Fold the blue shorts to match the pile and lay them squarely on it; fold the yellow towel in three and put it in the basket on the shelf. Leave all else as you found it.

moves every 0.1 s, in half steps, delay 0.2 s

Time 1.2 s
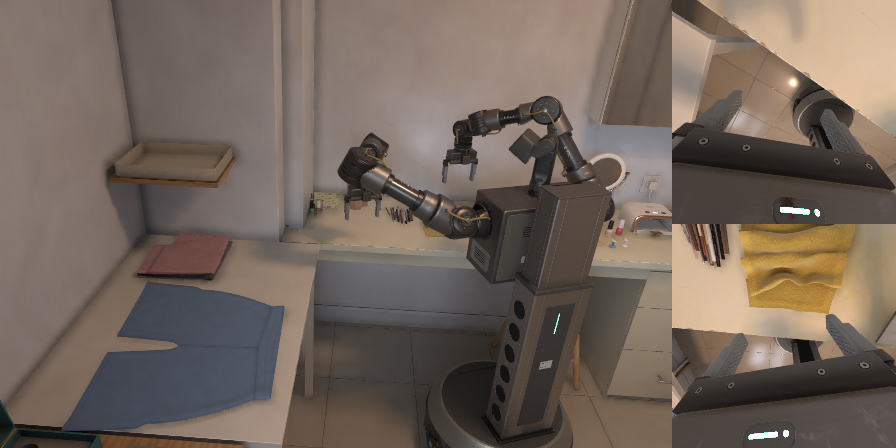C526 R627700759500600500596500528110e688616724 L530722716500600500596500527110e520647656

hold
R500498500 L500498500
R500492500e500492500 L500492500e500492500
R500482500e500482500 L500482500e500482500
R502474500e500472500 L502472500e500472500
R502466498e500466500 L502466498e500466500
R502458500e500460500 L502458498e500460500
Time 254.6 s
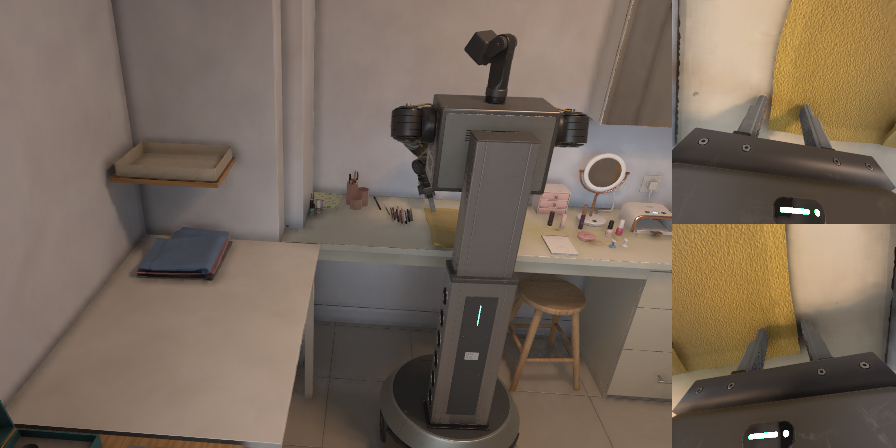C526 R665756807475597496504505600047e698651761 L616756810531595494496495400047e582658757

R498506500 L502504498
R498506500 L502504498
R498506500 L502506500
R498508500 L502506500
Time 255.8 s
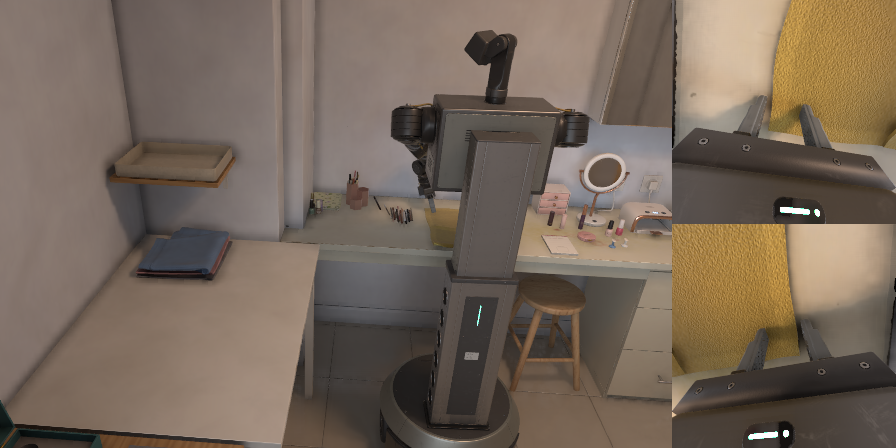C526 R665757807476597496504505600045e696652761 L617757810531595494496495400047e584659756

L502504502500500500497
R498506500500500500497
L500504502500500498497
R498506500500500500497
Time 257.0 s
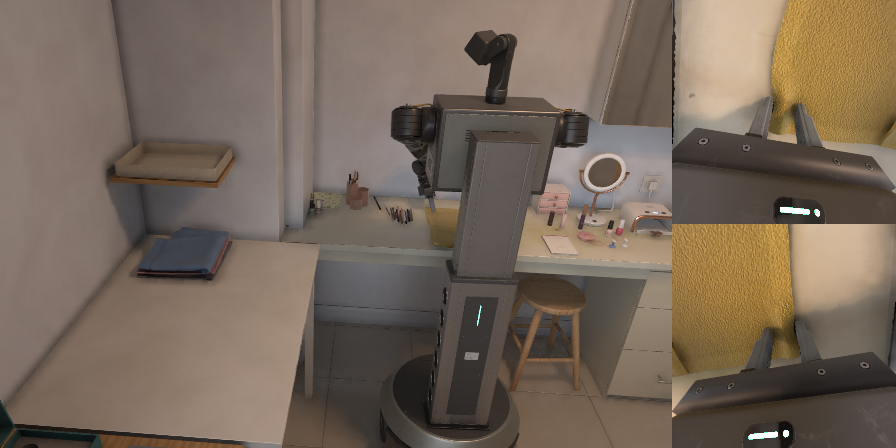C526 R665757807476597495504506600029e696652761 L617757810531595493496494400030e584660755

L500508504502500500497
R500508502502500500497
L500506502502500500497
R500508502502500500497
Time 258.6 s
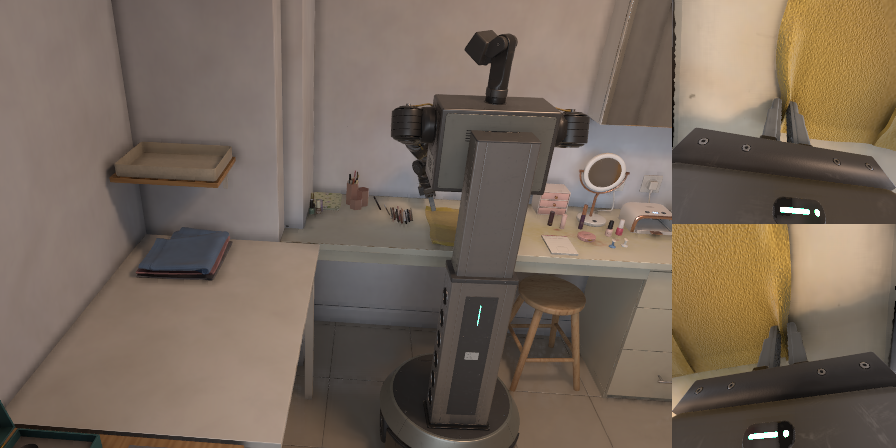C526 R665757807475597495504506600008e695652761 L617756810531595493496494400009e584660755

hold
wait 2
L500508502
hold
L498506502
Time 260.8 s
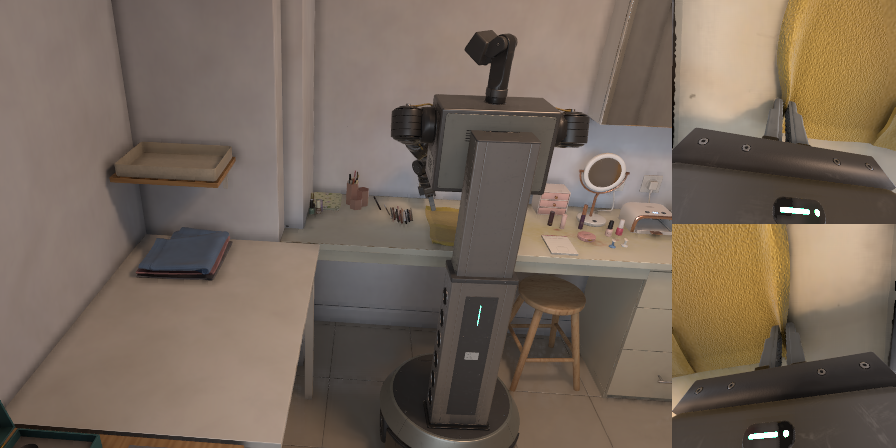C526 R665757807475597495504506600008e695652761 L617756810531595493496494400006e584660755

hold
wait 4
R500498496 L498502498500498502490e488488509
R500488490 L498494494500500504500e475472521
R499480486502500502495 L499486488500500504500e465466526
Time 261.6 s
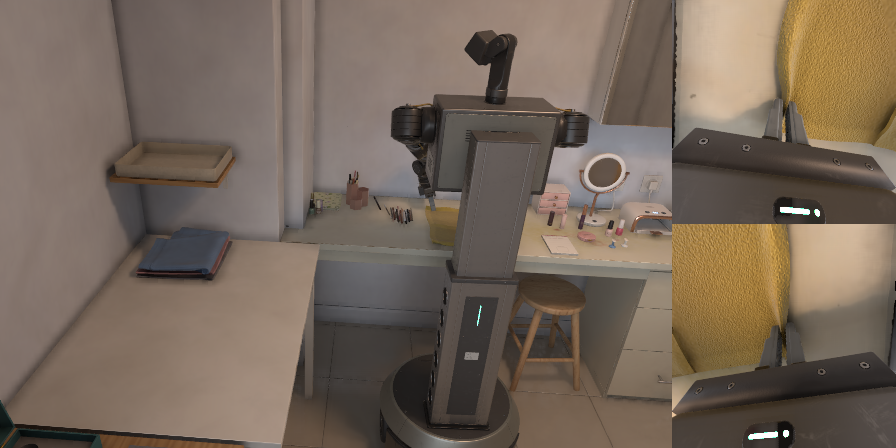C526 R665757807475597495504506600008e696652761 L617756810531595494496495400007e584659756

R499472482 L499478484500500506500e463466524
R499468478 L499470480500502506500e459466522
R499468476 L499470478500502506500e457468520
R499468472 L497468478e449470517
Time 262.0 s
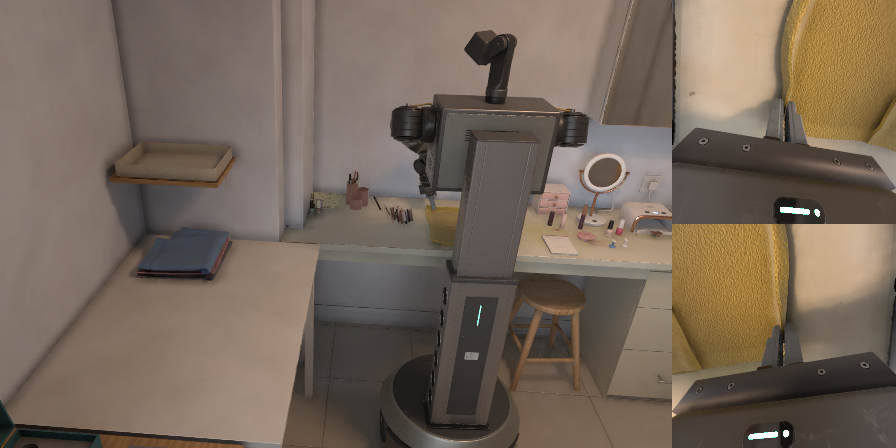C526 R665752804475597496504505600004e706647761 L617754807527596494497495400004e576652761

R499468470 L497468474e445470517
R502464466 L500464468500500500500
R502464462 L502462462
R502462458 L500460458500500502500
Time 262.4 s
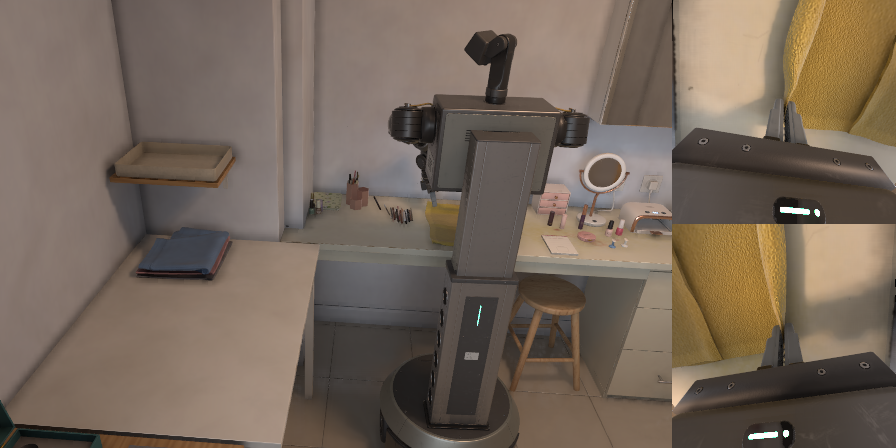C526 R665746799475597496504505600004e715641761 L617747802525597494497495400004e565646765

R502464456498500498500 L500460456
R500464454 L500462454
R500464454500500498500 L498464452
R498468452502498500500 L496464450502500500500
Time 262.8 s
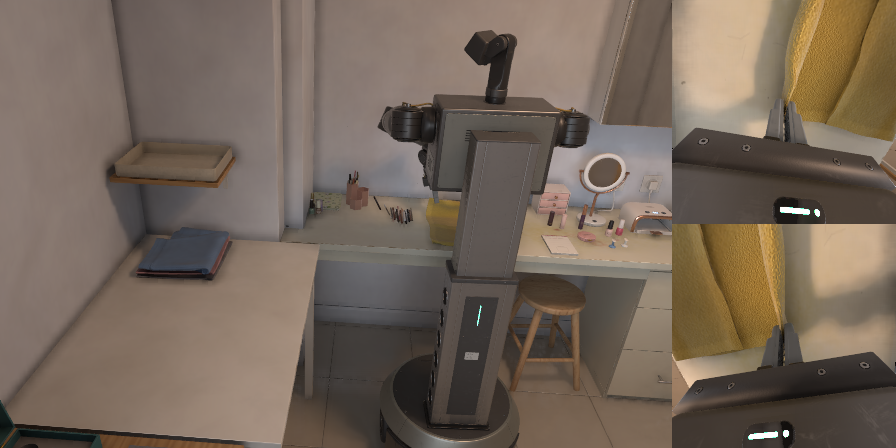C526 R665738790475597496504505600004e723636759 L617739794524597494497495400004e555641766

R496466450504498500500 L497466448
R497468448504500500500 L497466446504502500500
R497470446504500500500e526478491 L497468448504502500500
R497478446504500500500e522486491 L497474448506500500500
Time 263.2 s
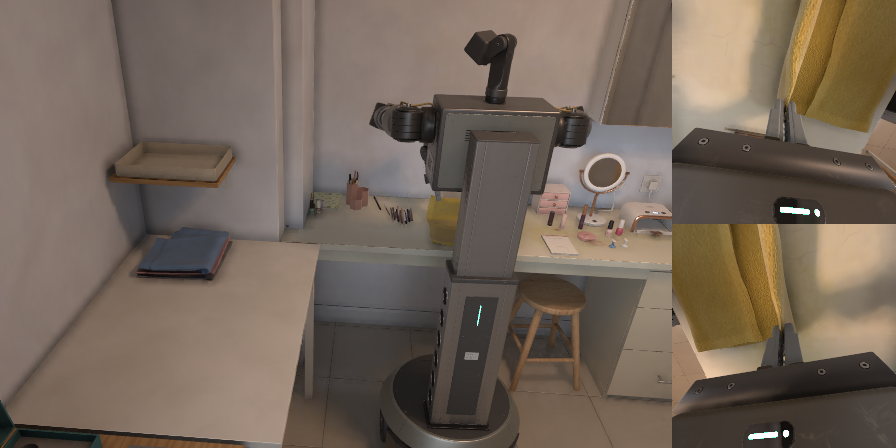C526 R664731780476597498503503600004e730633757 L616732784524597496497496400004e547637766

R496486450506500500500e520492491 L497484448506500500500
R496500452508500498500e516508491 L498498450506500498500
R498510454510500498500e510518491 L498510452508500498500
R498520456510500500500e508522490 L496520456510500500500
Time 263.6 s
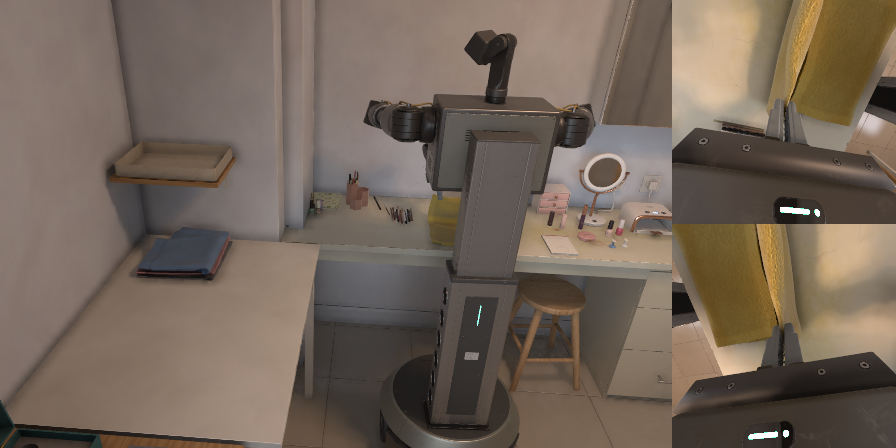C526 R664727770476597502504499600004e734631755 L616727773524597500496501400004e542637766

R498526458510500500500e506528490 L496524456510500500500
R498532458510500500500 L498530456510500500500
R496532460510500498500 L498532460510500498500
R498532462510500498500 L498532462510500498500
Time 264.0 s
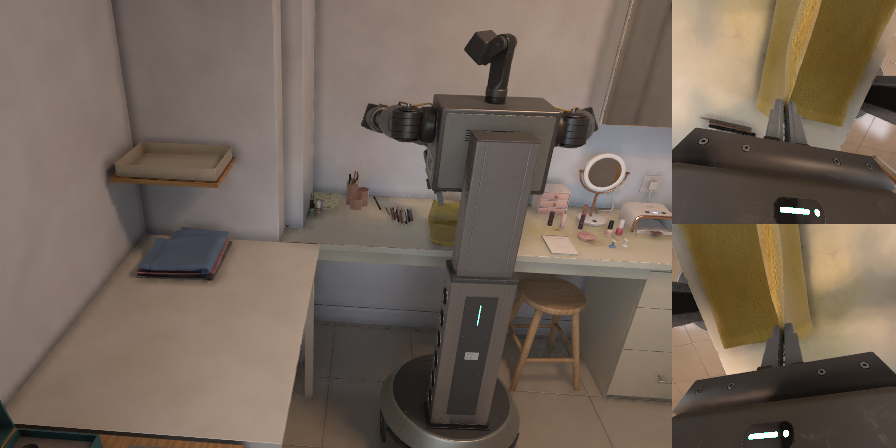C526 R664731761476597509504492600004e736637753 L615731764525597506497507400004e541642764

R498532462510498498500 L496532462510500500500e504528492
R498530464508500500500 L498530462510500500500
R498528464508500500500 L500528464508500500500
R498526466508500500500 L498528466508500500500
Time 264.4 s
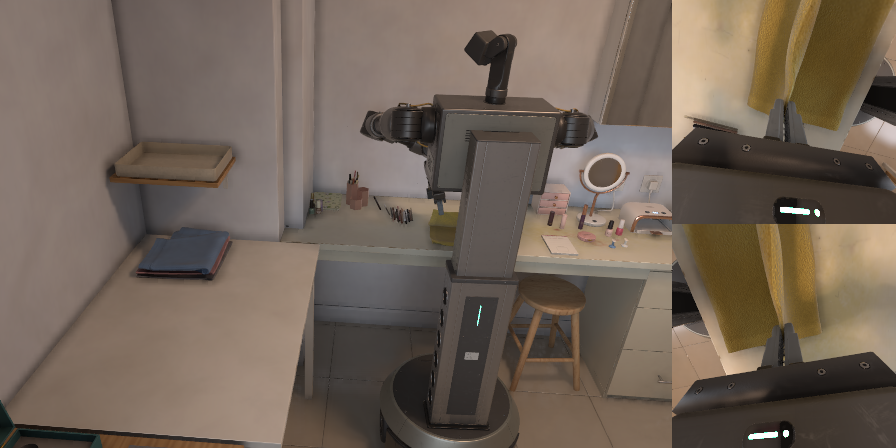C526 R663738753477596515503485599004e736645751 L614738756525596513497514401004e542648762

R498526466508500500500 L498528468508500500500
R498526468506500500500 L498526468508500498500
R499526472506500500500 L497526470506500498500
R499524474506500500500 L497526472506500500500
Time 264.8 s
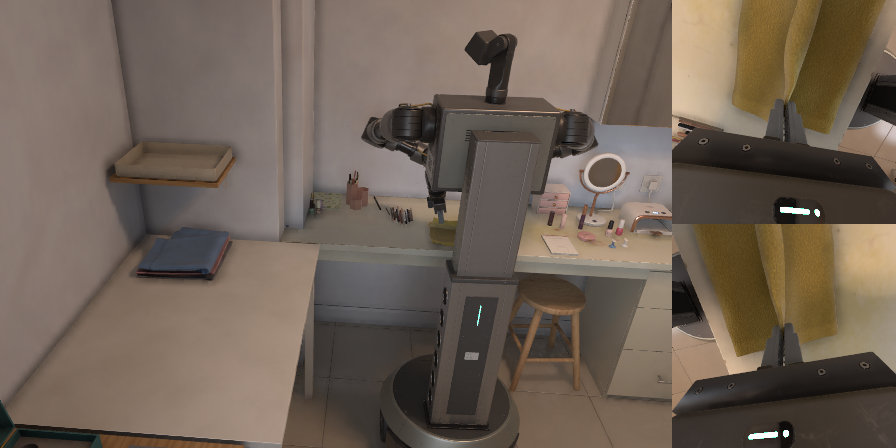C526 R663743746477595520504481598004e736652748 L614743749525595518497519402004e543655760

R499524476506500500500e501526484 L497524474506500500500
R497522476506500500500e499526486 L499522478506500500500
R497520478506500500500e501528482 L499522478506500500500
R497518480506500500500e505528480 L499520482
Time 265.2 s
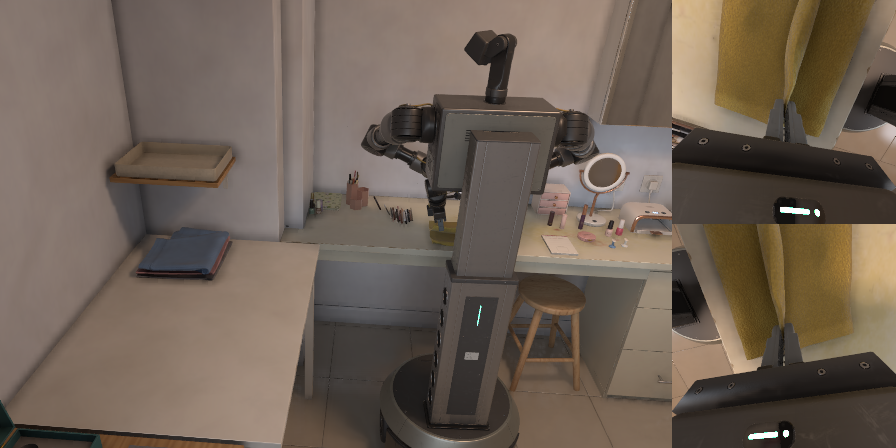C526 R662748741477594523504477597004e736658744 L614748743525594521497523403004e543661757

R501516484e503522480 L497516482504500500500
R500512490e505514486 L498510490
R500504496502500500500e502508492
Re500502498
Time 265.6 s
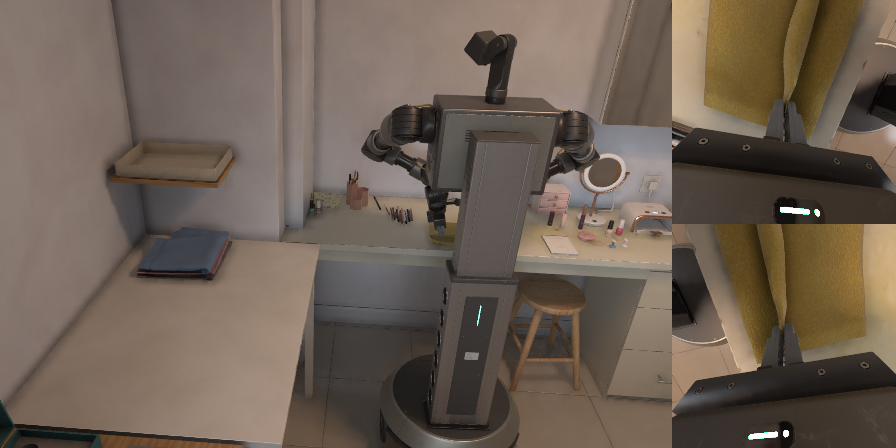C526 R662752737477594526504474597004e737662741 L614752740525594524497526403004e543665755

hold
hold
R500500500
R500500498496500500500 L500498498498500500500
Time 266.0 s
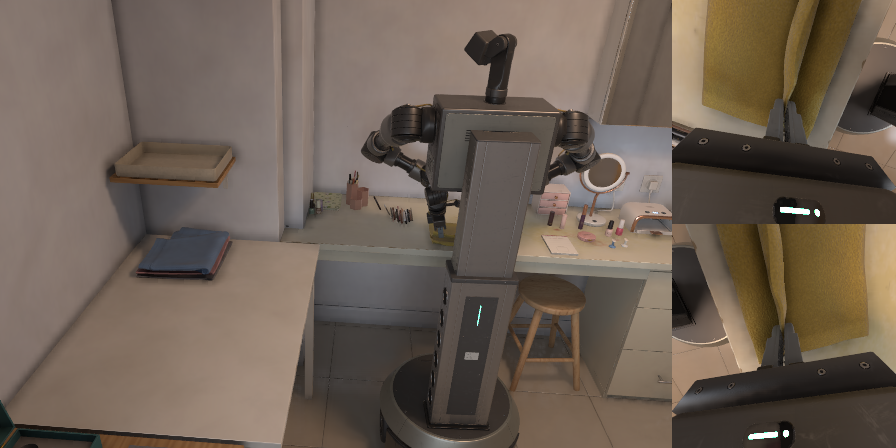C526 R662752737477594526504474596004e737663741 L614752740525594524497526403004e543665755

R498498494490500500500 L500498496490500500500
R498496492486500499500 L500496494486502499500
R498496490482498499500 L500496494484502499500
R500498494486500499500 L500498494486500501500
R500498496492500500500
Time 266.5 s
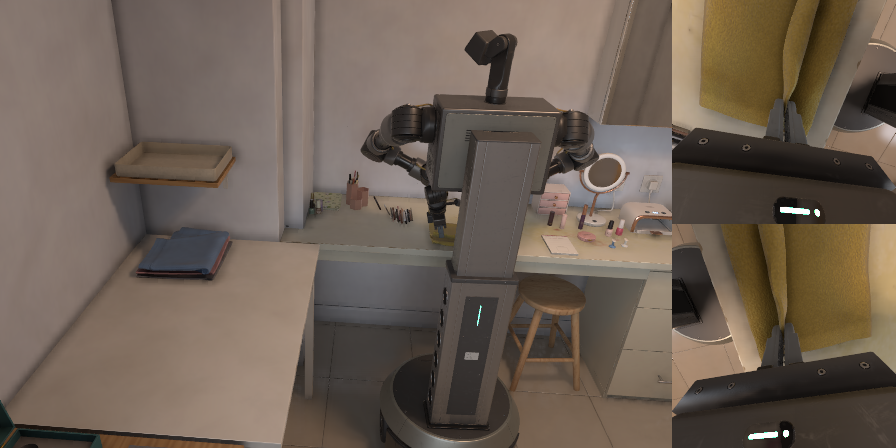C526 R662752735477595520504481598004e735660744 L614752739525595517496519402004e542663755

hold
hold
hold
R498500490488500501529 L498498490488500499529
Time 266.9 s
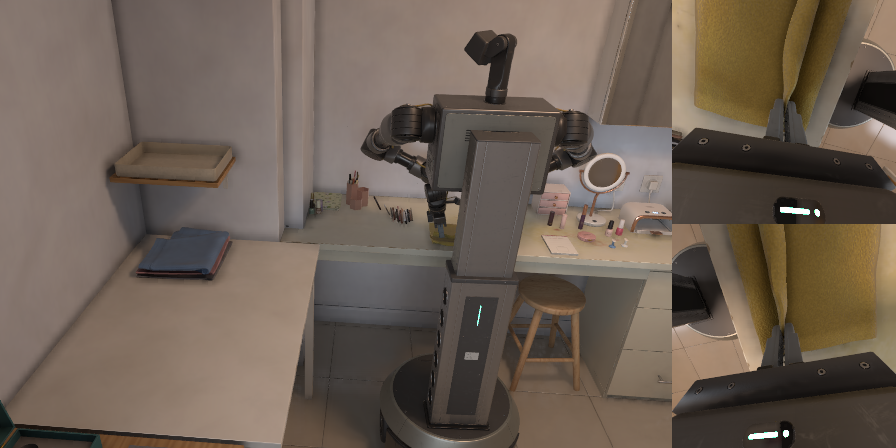C526 R662752735477596515503486599004e735659745 L614752738525596513496514401004e543663756

R499498478476500501500 L499496478476500501500
R499498474472500501500 L499496474472500501500e500486508
R499498476476500501500 L499498474476500501500
R499498478484500501500 L497500476484500501500
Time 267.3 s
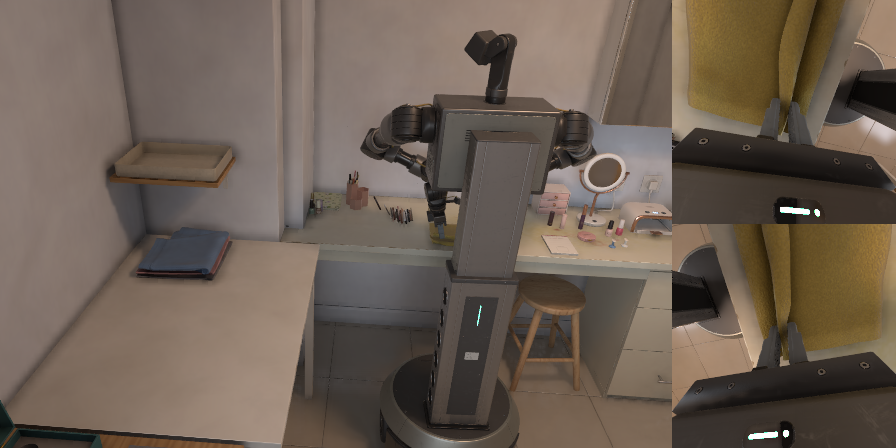C526 R662751732476597505503496600026e734657746 L614751735525597503496504400028e542661757

R499498476490500500500 L497498478490500500500
R497498476494500500500 L499498478494500500500
R497498478494500500500 L499498480494500500500
R499498480494500500500 L499500478494500500500
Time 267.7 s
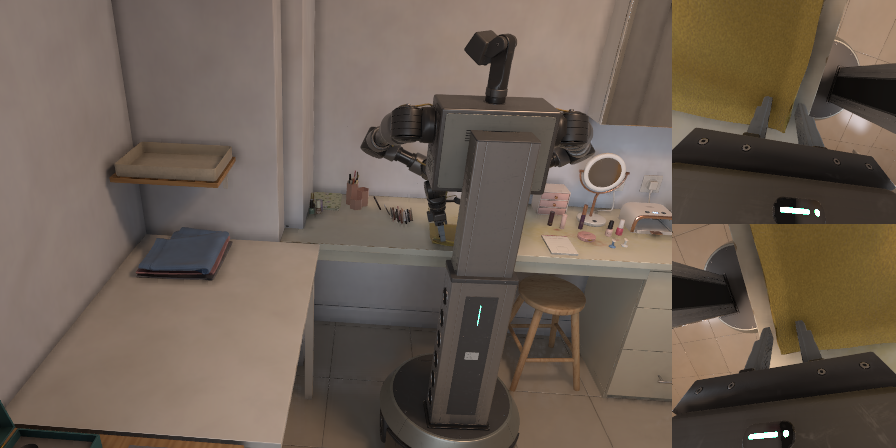C526 R661751727476597494504507600033e733657747 L613751731524597493496493400033e542661757

R499500480494500500500 L499500478494500500500
R499500478 L499500478
R499500478 L499500478
R499500478 L497500478
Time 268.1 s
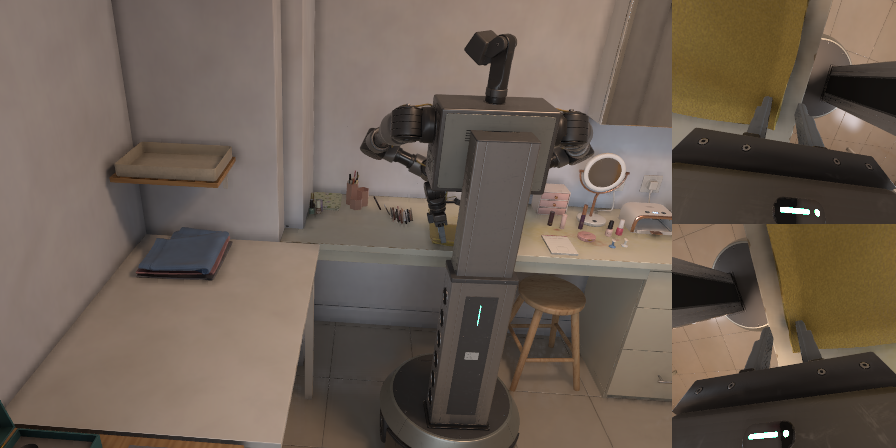C526 R661751723476597491504510599033e733658746 L613751726525596489496490401033e542662756

R499500480 L499500476
R497500480 L499500476
R497500482 L499500478
R499500488 L499500486
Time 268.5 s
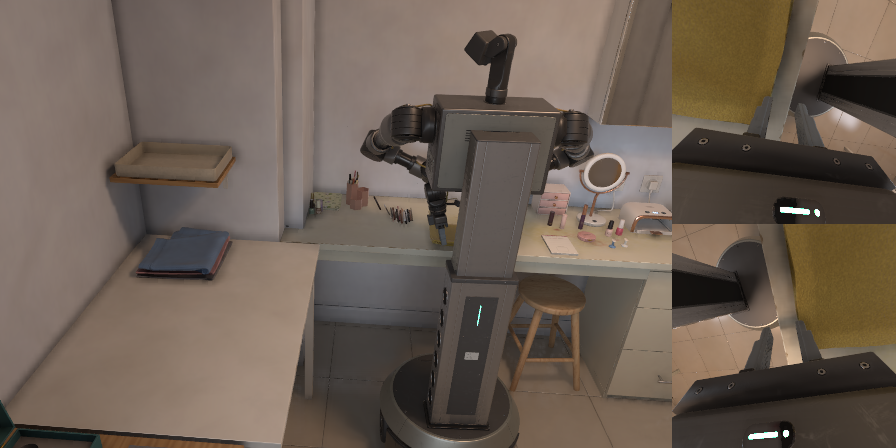C526 R661751719476597491503511599033e732660746 L613751722525596489496490401033e542664755

hold
hold
hold
R500490504502500500500 L500490504502500500500
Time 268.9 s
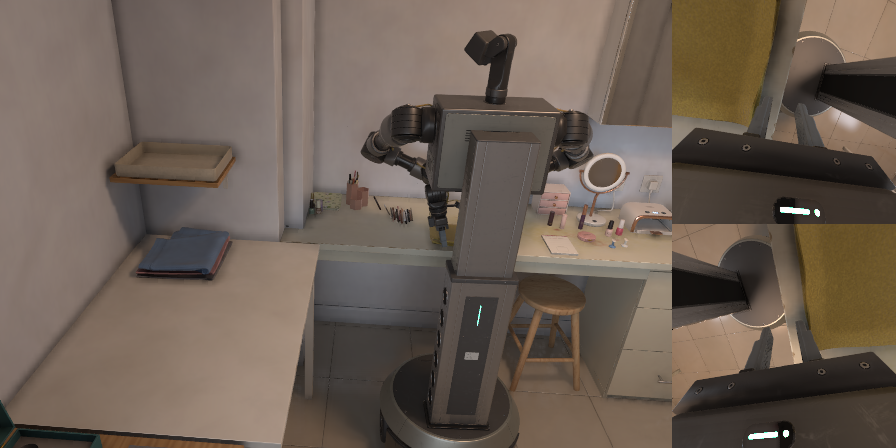C526 R661751717476597491503511599033e732661745 L613751719524596489496489401033e543665755

R502482508504500500500 L500482508504500500500
R501480514506500500500 L501480514506500500500
R501484518 L501484520506500500500
R501490528504500500500 L503490530506500500500e501478512
